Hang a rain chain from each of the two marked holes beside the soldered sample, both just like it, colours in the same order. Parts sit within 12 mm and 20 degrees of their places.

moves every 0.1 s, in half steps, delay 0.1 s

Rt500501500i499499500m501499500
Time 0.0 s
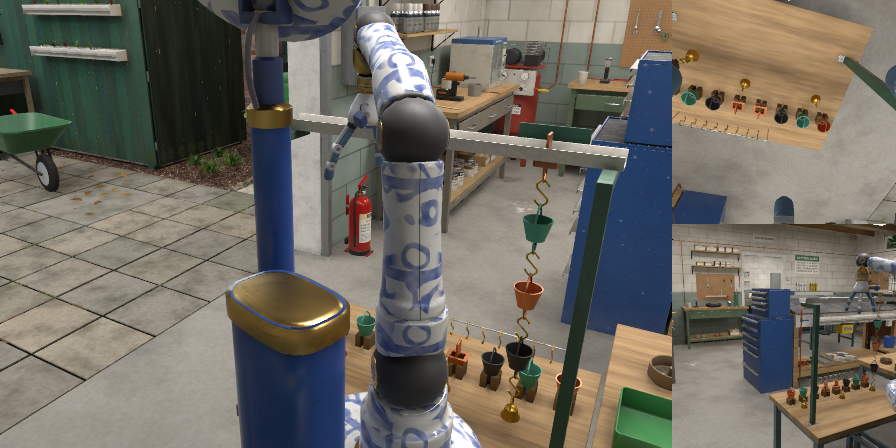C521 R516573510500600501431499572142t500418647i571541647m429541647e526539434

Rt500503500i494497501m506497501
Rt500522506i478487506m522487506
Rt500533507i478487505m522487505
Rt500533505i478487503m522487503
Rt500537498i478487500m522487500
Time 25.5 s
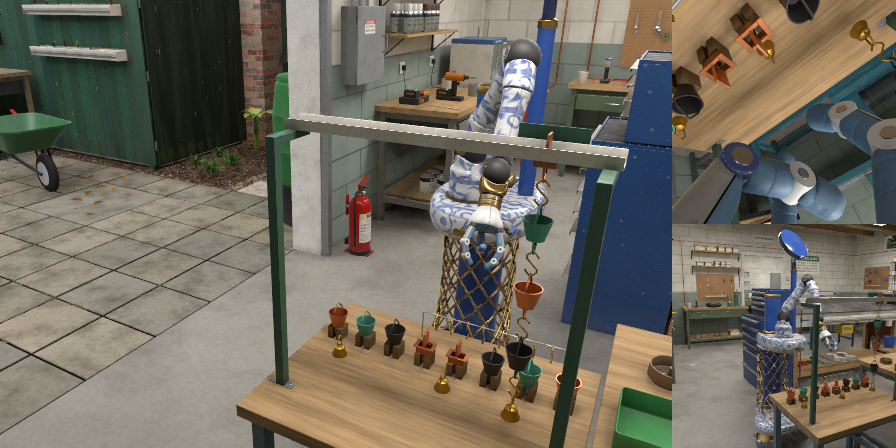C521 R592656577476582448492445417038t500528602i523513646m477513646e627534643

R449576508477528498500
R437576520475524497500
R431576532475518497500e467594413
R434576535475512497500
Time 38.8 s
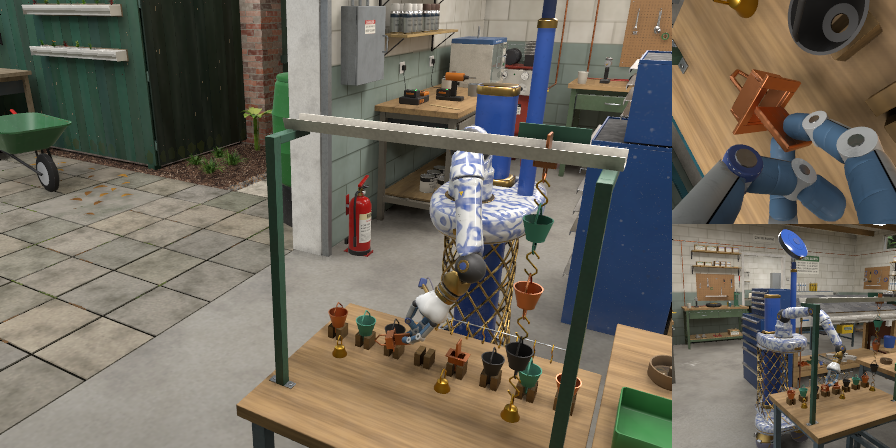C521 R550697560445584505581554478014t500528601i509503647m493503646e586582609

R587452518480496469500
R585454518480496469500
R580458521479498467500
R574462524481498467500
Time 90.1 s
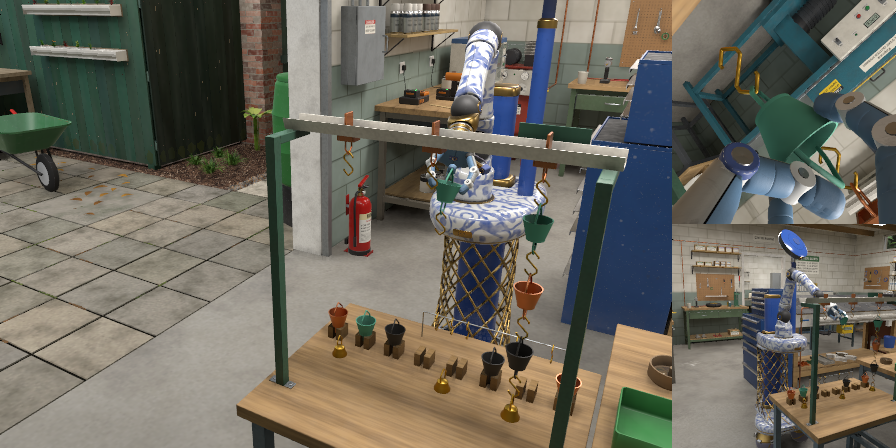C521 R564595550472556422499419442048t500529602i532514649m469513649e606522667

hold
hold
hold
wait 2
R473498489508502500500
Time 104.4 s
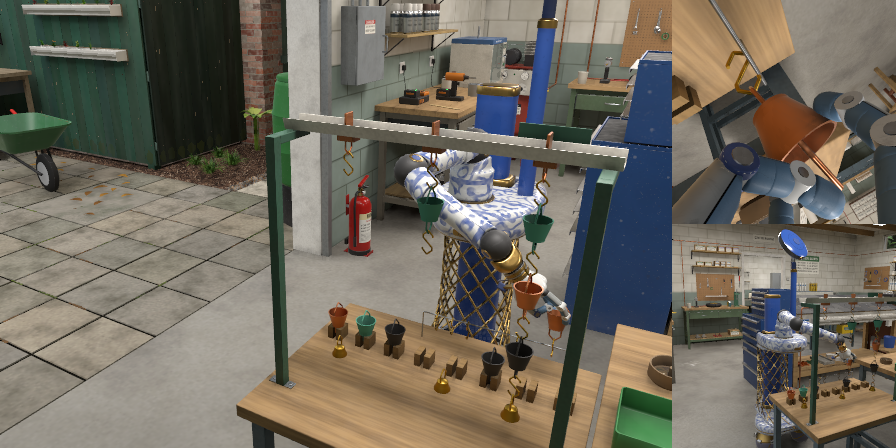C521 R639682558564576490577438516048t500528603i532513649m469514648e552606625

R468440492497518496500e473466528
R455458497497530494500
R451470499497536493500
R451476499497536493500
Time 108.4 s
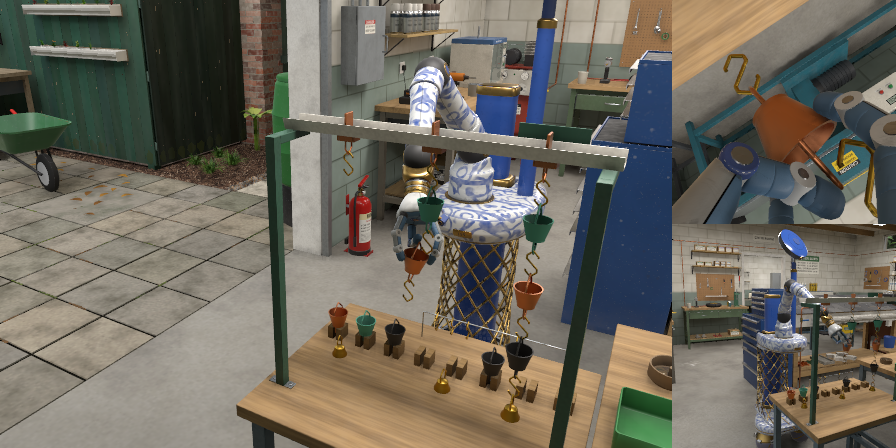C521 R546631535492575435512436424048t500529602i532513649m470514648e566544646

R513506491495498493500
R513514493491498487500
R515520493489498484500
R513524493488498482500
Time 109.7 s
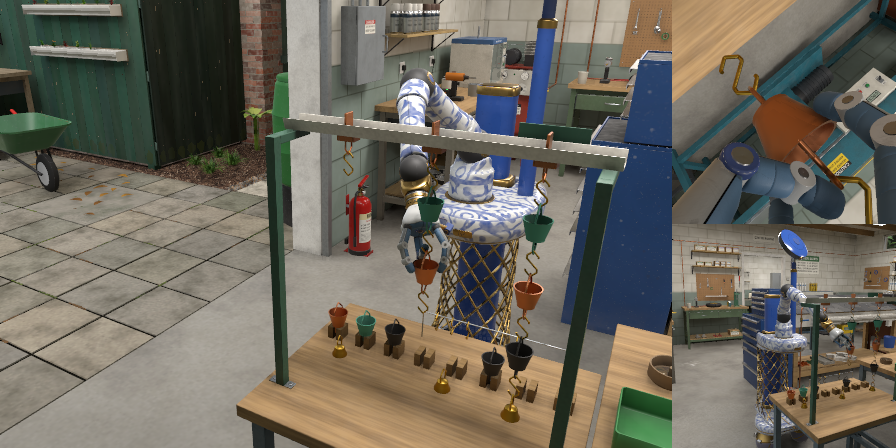C521 R551635532503569428503428431048t500529602i532513649m469514648e557552647

Ri518510500m482510500
Ri511508499m488508499
Ri500503498m499503499
Ri495501498m504500499
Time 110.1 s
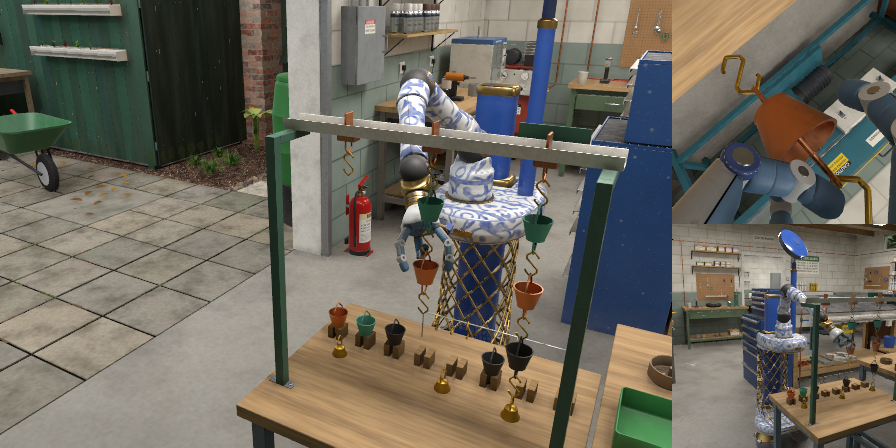C521 R551635532503569428503428431074t500528603i548523649m453524649e557552647

Rm505499499
Ri497500499
Rm502500499
hold
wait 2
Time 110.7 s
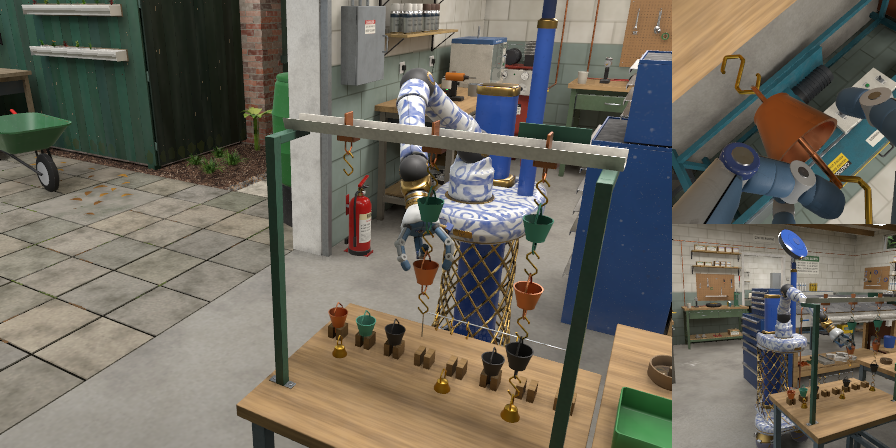C521 R551635532503569428503428431067t500528603i542524647m458524647e557552647

R499500527
R499500557
R498496584500500498500
R496498595
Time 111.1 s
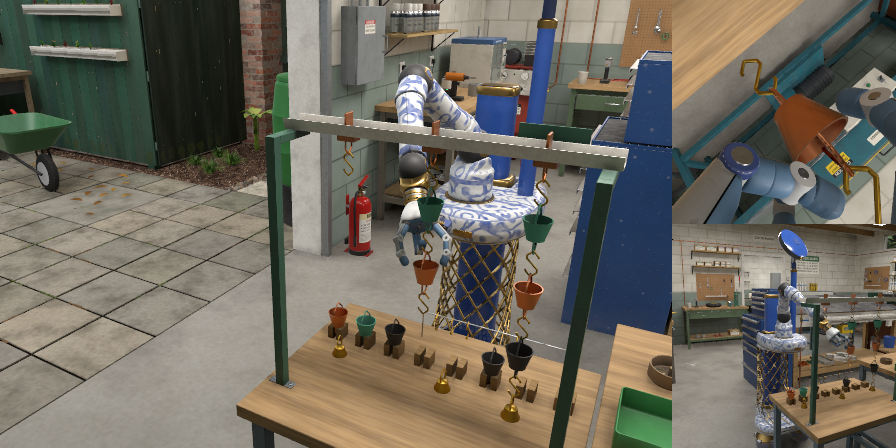C521 R551635540503569428503428431067t500529602i542524647m458524647e556549652

R497500580
R499500557
R499500529
hold
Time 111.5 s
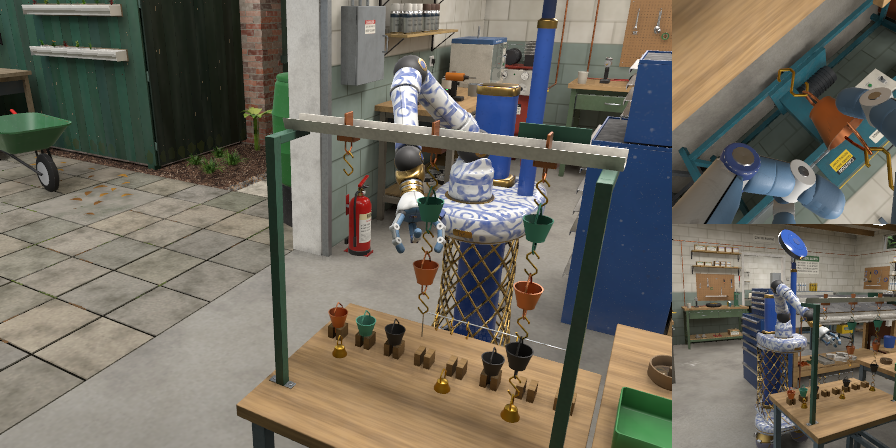C521 R550635555503569428502428431067t500528602i542524647m458524647e553545666

hold
hold
B496500500
B483501502
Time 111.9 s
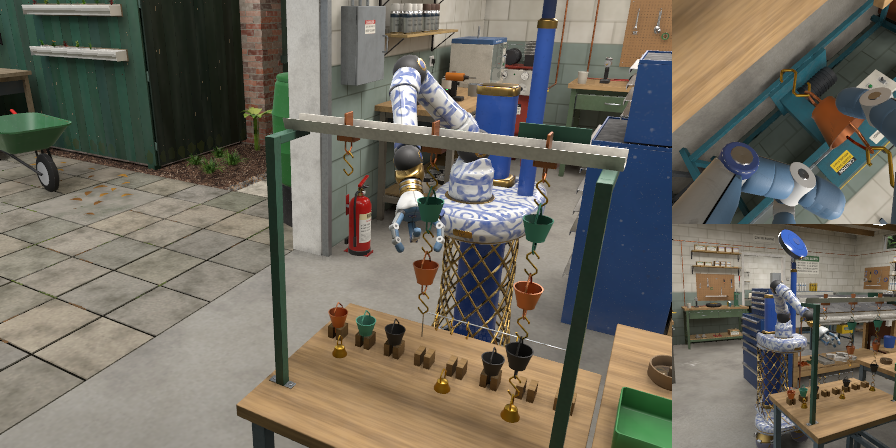C521 R550635555504569428503428431067t500529602i542524647m458524647e553545667

B468502504
B458502505
B459501505
B470501503
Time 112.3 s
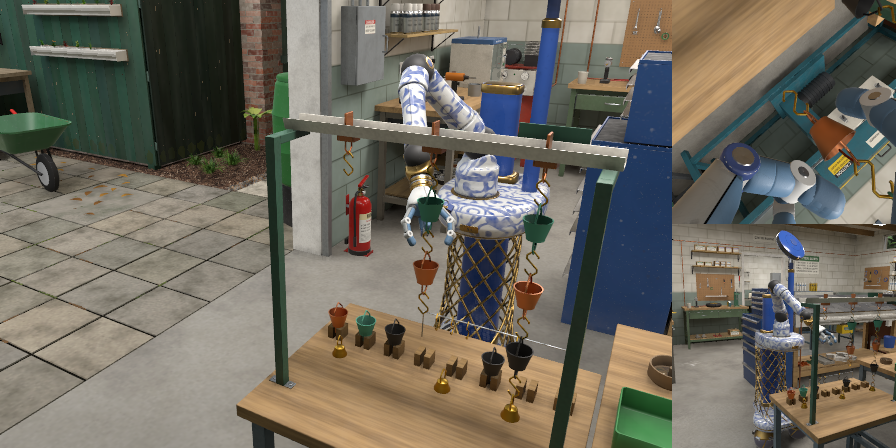C521 R560635567505569428503428431067t500528602i542524647m458524647e560545676

R498502498 B487501501
hold
hold
hold
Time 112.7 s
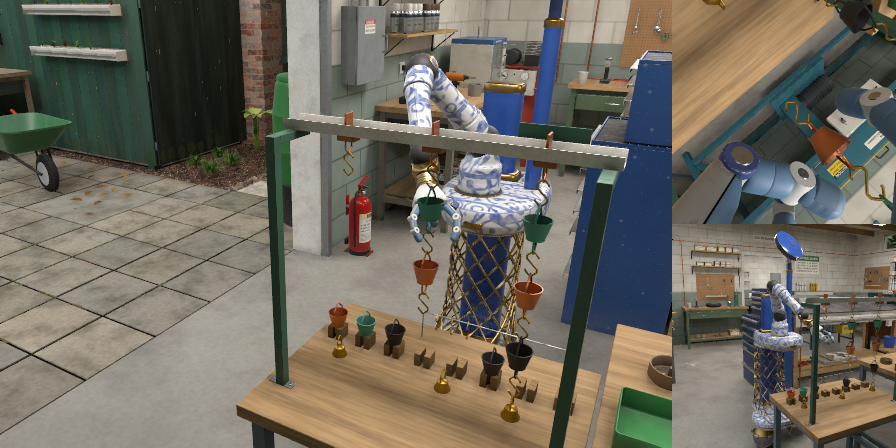C521 R563636571505569428504428431067t500528602i542524647m458524647e564545682

hold
hold
hold
hold
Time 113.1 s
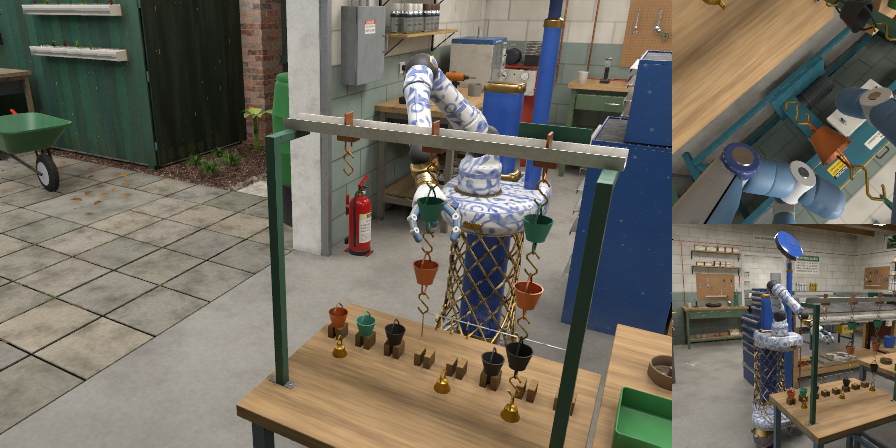C521 R563635571505569428504428431067t500529602i542524647m458524647e564545682

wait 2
R515514495500508500500
R535530491500518500500
R552544486500528502500
R558552483498534502500
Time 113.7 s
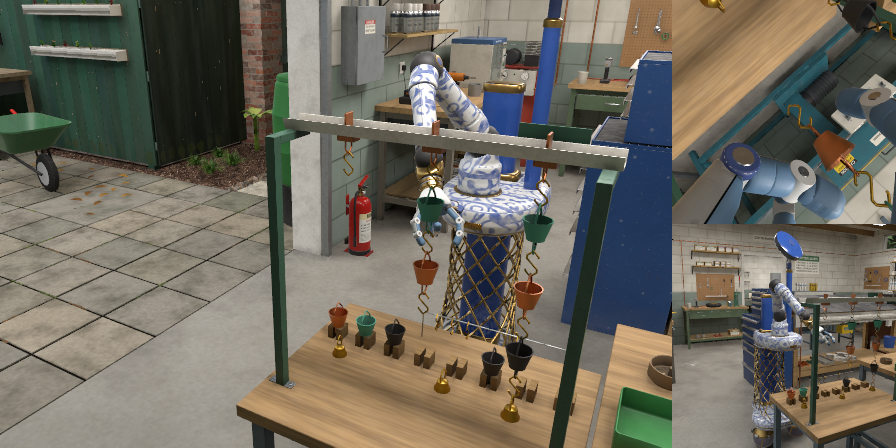C521 R566639570501569428499428431067t500528602i542524647m458524647e569542677

R559552480498538502500
R560552482498538502500
R562554484498538502500e602520415
R562556482501538504500e596532420
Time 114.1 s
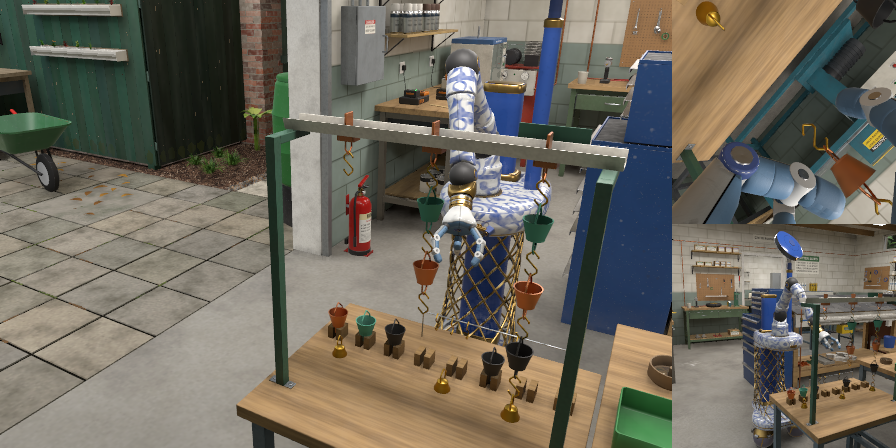C521 R578650566482568429482427434067t500528602i542524647m458524647e592540656

R562556482501538504500e596540426
R564556481498538502500
R564558481498538502500
R563558480500538502500
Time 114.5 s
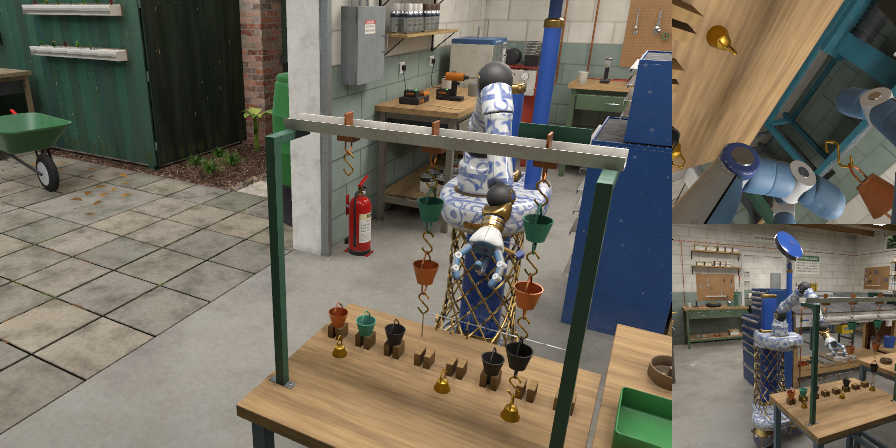C521 R591662562463567436466426442068t500528602i542524647m458524647e611548641

R563558480498538502500
R564558481498536502500
R564562481498536502500
R559570480498534500500
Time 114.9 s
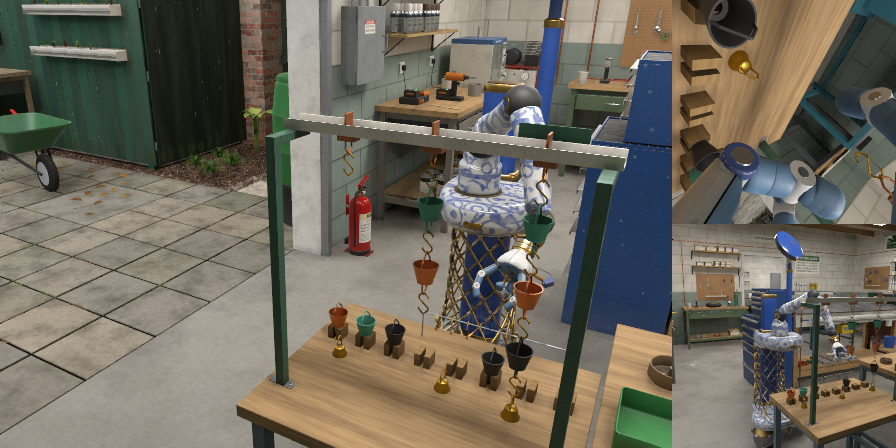C521 R603674558446566448452425454067t500528603i542524647m458524647e627562630

R544582483498528500500
R524586487500520500500
R508574490500510500500
R497552494
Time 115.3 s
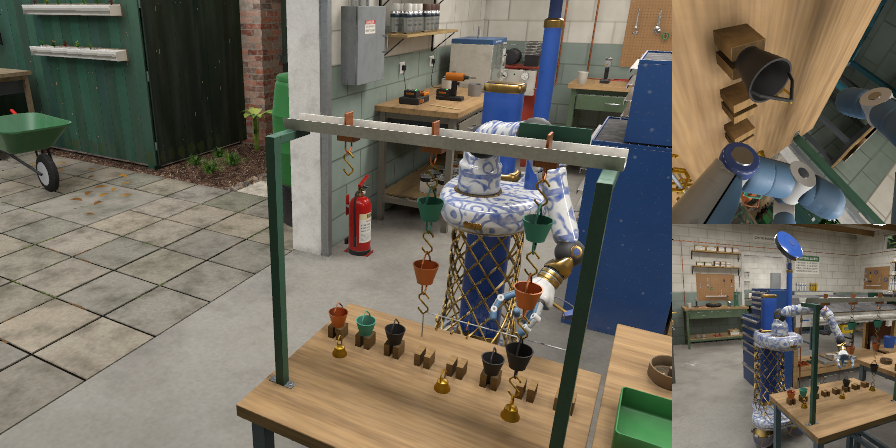C521 R613691555435566461444425466068t500528602i542524647m458524647e635584622

R495526497
hold
hold
hold
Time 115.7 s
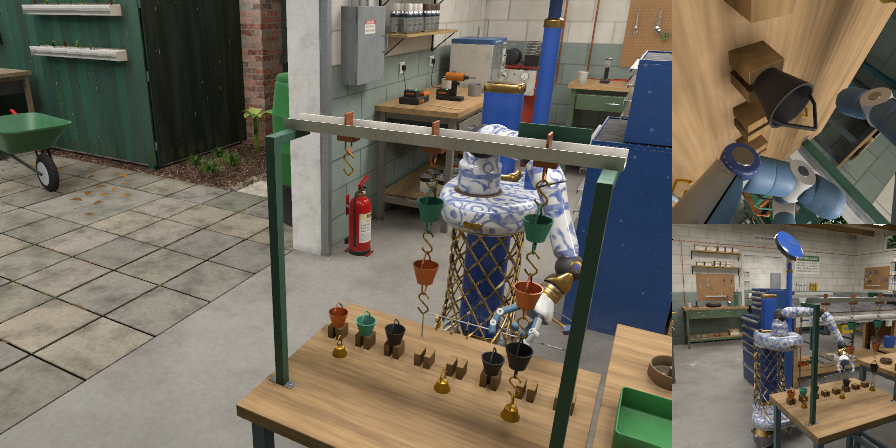C521 R612698554435565462444424467067t500528603i542524647m458524647e635591621

R489518494
R477538486
R470544481
R472542481
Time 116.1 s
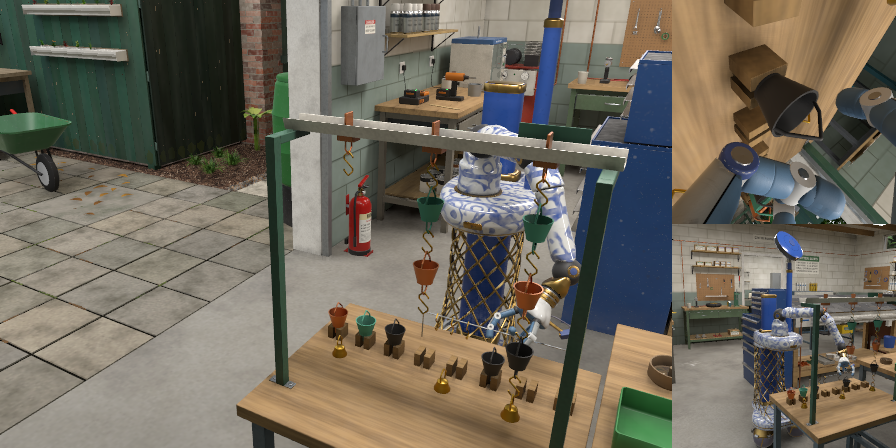C521 R610702553435566462444425466068t500529602i542524647m458524647e634595620

R479536486
R486528491
R493516497
hold
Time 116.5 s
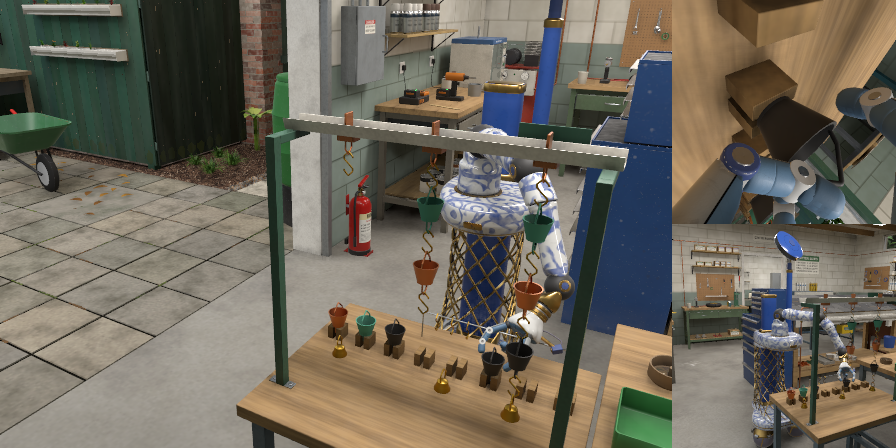C521 R605710550435566462444424467067t500528602i542524647m458524647e631604620

hold
R500498500
Ri490495500m509495500
Ri485492500m514492500
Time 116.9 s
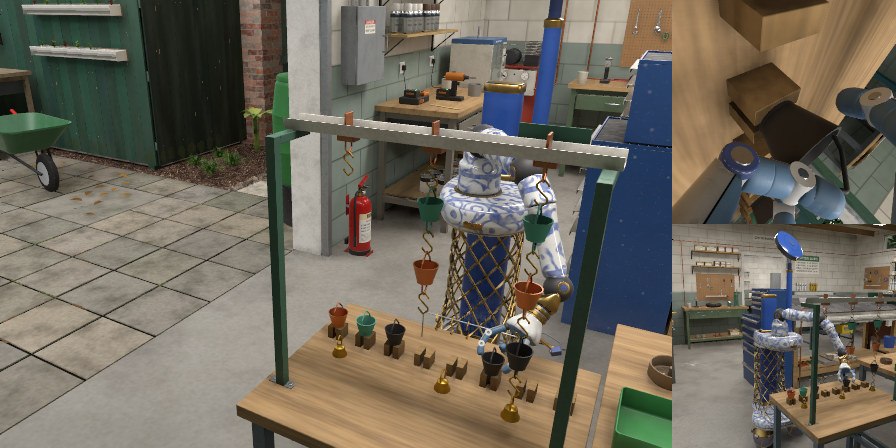C521 R605711550435566462444424466067t500528602i542524647m458524647e631604619

Ri485492500m514492500
Ri488493500m512493500
Ri485492498m514493499
Ri484493497m516493498
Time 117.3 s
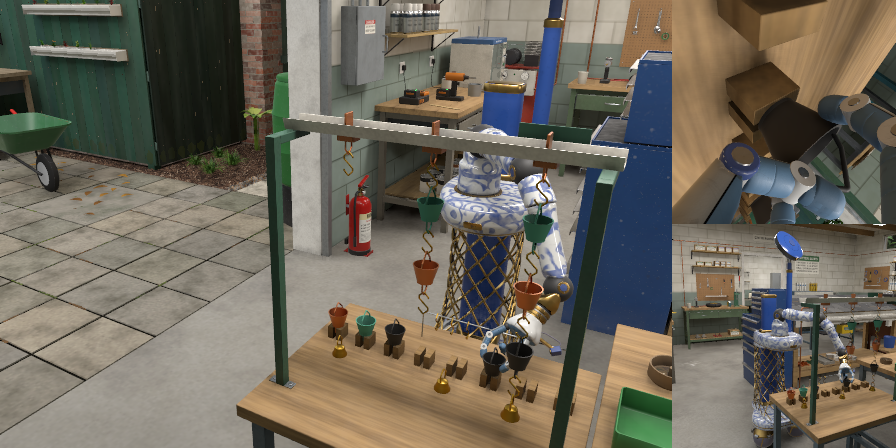C521 R605711550435565462444424467051t500528602i531516648m468517648e631604619

Ri486495497
Ri486497497m515495497
Rm515496497
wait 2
R500470500
R502438502500498500500
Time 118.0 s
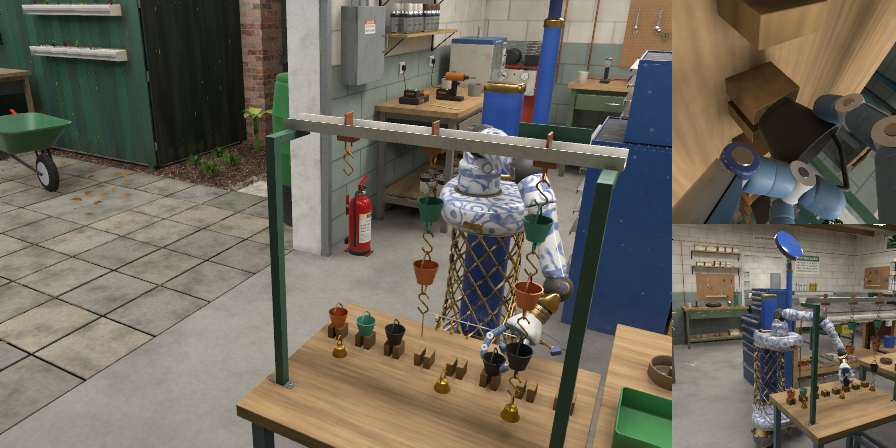C521 R605710550435566462444424466049t500528602i530514649m468515649e631604619

R505426507498488500500
R509434517498476502500
R510448522498468502500
R511460526499466504500
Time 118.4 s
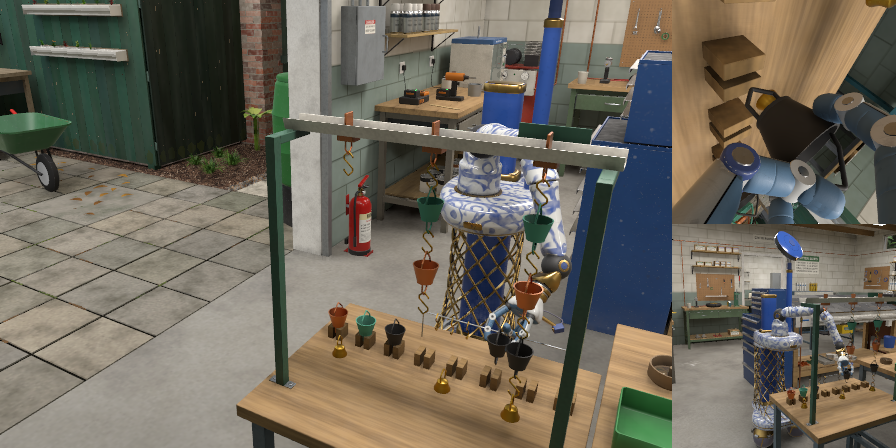C521 R607696552440564453449423461048t500528603i531514649m469514649e632588621

R511468526499464504500
R513468526498464502500
R511468526498464502500
R511470526496464503500
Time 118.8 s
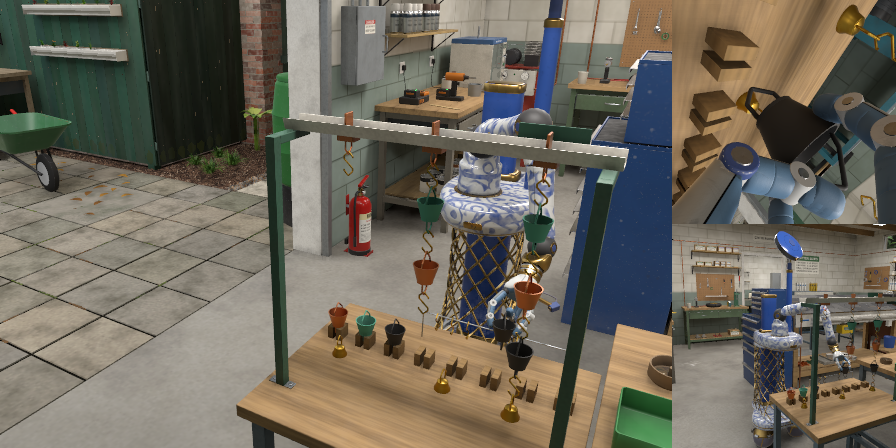C521 R610688557453562437463422450048t500529602i531514649m469514649e633575625

R513474526497464505500
R515478526499466504500
R516484528499464504500
R516488529497464505500
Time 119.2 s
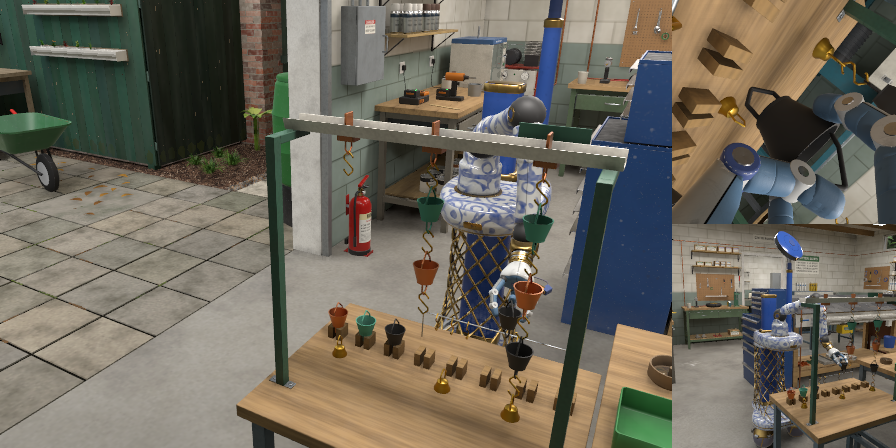C521 R613683562470560426480420444048t500528602i531514649m469514649e628567627

R516492529497464507500
R518496529499464506500
R518498531499464506500
R516498531497464507500
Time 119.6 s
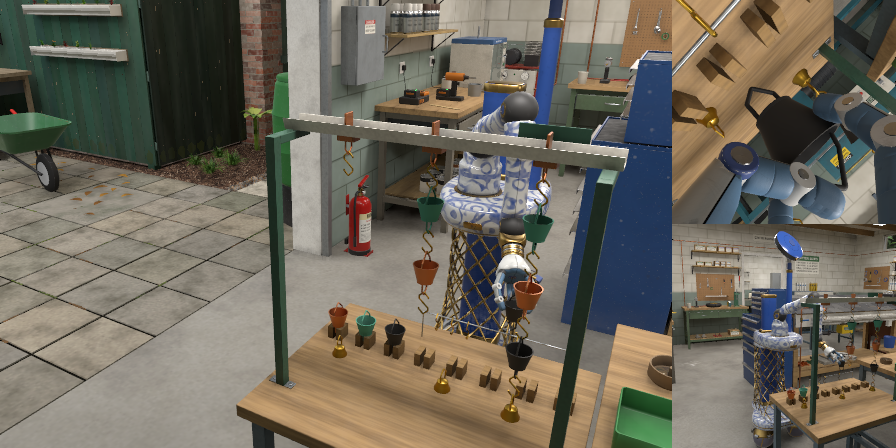C521 R618681569488558419499419442048t500529602i531514649m469514649e623565628

R518498531497464507500
R518498531497464507500
R516498529497464507500
R518500531499464506500
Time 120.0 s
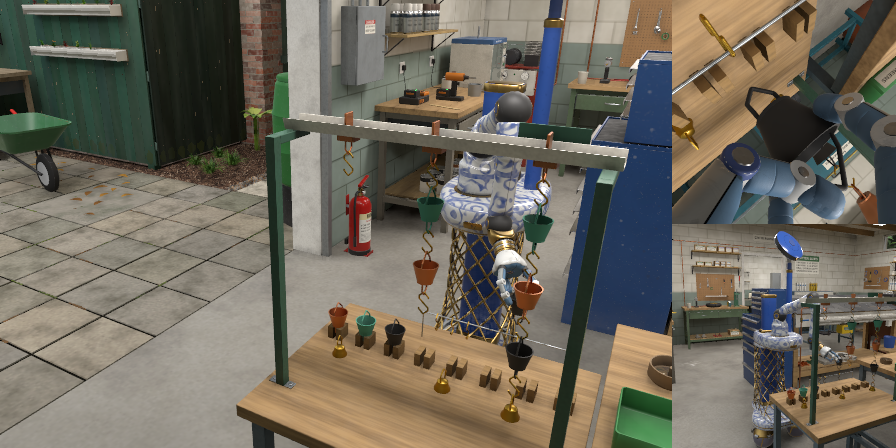C521 R622681576507556418519418446048t500528602i531514649m469514649e619565628

R516500531499464506500
R518502529497464505500
R515526524499470504500
R510552518499476504500
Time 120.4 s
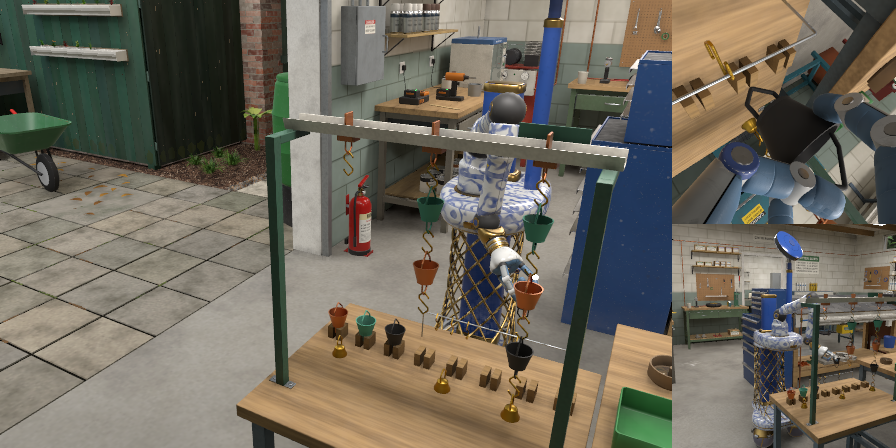C521 R626682582526556421536419454048t500528602i531514649m469514649e615565628

R506558509498486502500
R501548504
R500526500
hold
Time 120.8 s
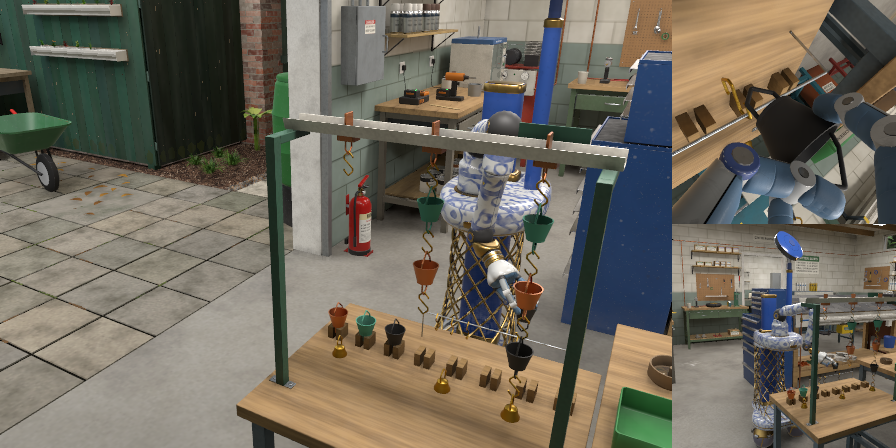C521 R628693584532556423541419458048t500528602i531514649m469514649e613577624

hold
hold
R491508487499490504500
R483516475497482507500
R480512471497486505500
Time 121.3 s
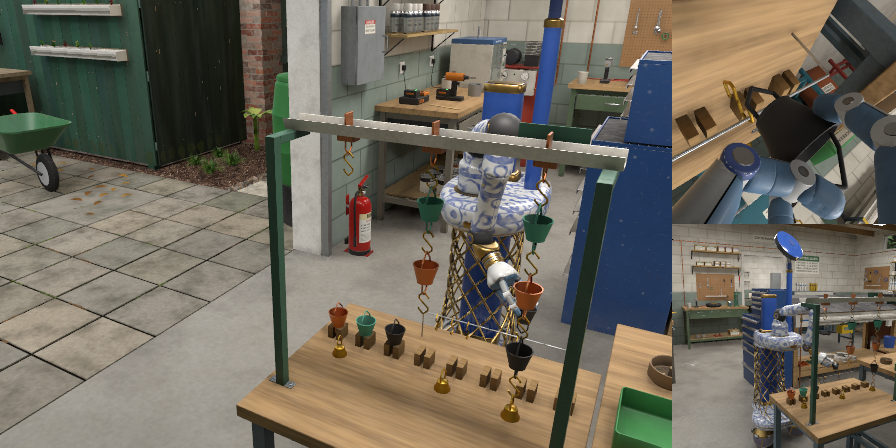C521 R627694583533556424543419459048t500528603i531514649m469514649e613578623

R483506477e498508498
R488502482
R493496483
R494484491
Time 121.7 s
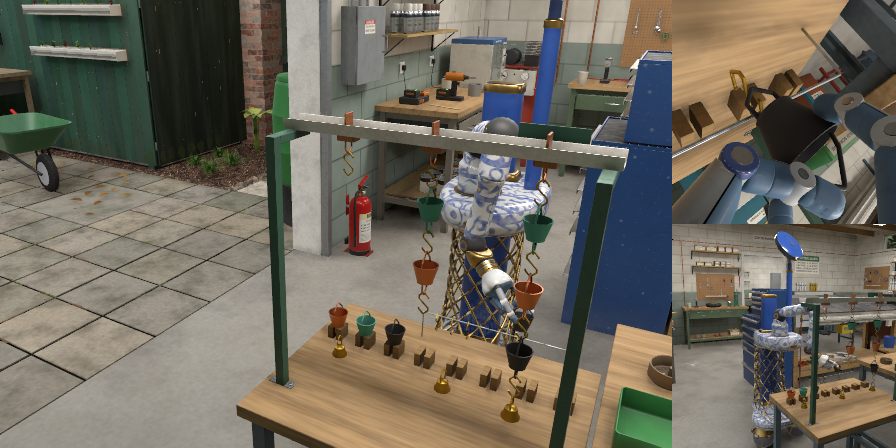C521 R624696577537556425547420463048t500529602i531514649m469514649e611581623

R497476496
R498472498
R497470496
R494472489
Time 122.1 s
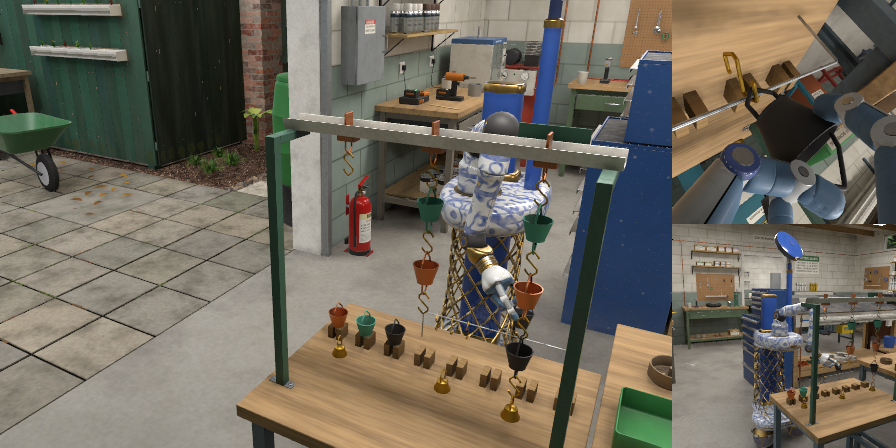C521 R623692576537556425547420463048t500528602i531514649m469514649e611576624

R491474483
R488472480
R488464480
R486450480500506500500
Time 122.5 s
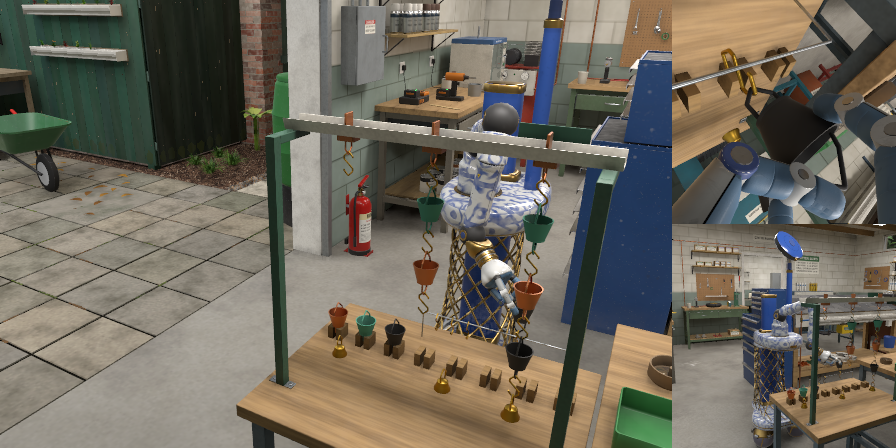C521 R621686573537556425547420463048t500528602i531514649m469514649e610571626

R484440481498514498500
R484464483493522497500
R485496485491530496500
R484512483491536494500
